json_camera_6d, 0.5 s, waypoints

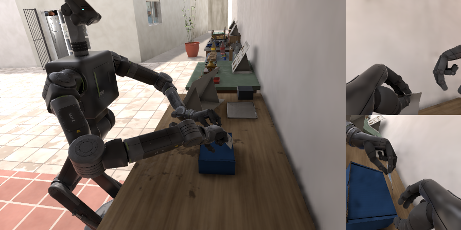R 171 124 886, 34 71 62, 62 -66 42, 24, tips 15 27 125, 24 66 125, 6 66 125, -10 40 66, -22 39 60. L 194 59 1000, 49 70 -51, -53 71 46, 0, tips 15 -40 124, 24 -50 124, 6 -52 125, -10 -43 56, -22 -42 51. Base. Camera 664, -8 -90 -42
{"right": {"position": [0.171, 0.124, 0.886], "rotation": [-0.706, -0.248, 0.664, 0.623, -0.663, 0.415], "gripper": 0.024, "thumb": [0.015, 0.027, 0.125], "index": [0.024, 0.066, 0.125], "middle": [0.006, 0.066, 0.125], "ring": [-0.010, 0.040, 0.066], "little": [-0.022, 0.039, 0.060]}, "left": {"position": [0.194, 0.059, 1.000], "rotation": [-0.690, -0.048, -0.723, -0.532, 0.710, 0.461], "gripper": 0.000, "thumb": [0.015, -0.040, 0.124], "index": [0.024, -0.050, 0.124], "middle": [0.006, -0.052, 0.125], "ring": [-0.010, -0.043, 0.056], "little": [-0.022, -0.042, 0.051]}, "base": [0.000, 0.000, 0.000]}

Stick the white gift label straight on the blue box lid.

{"right": {"position": [0.171, 0.124, 0.886], "rotation": [-0.701, -0.250, 0.668, 0.629, -0.658, 0.413], "gripper": 0.024, "thumb": [0.015, 0.027, 0.125], "index": [0.024, 0.066, 0.126], "middle": [0.006, 0.065, 0.125], "ring": [-0.010, 0.040, 0.067], "little": [-0.021, 0.039, 0.060]}, "left": {"position": [0.193, 0.093, 1.013], "rotation": [-0.676, -0.044, -0.735, -0.541, 0.707, 0.455], "gripper": 0.000, "thumb": [0.015, -0.050, 0.120], "index": [0.022, -0.043, 0.122], "middle": [0.005, -0.048, 0.122], "ring": [-0.010, -0.044, 0.056], "little": [-0.022, -0.042, 0.051]}, "base": [0.000, 0.001, 0.000]}
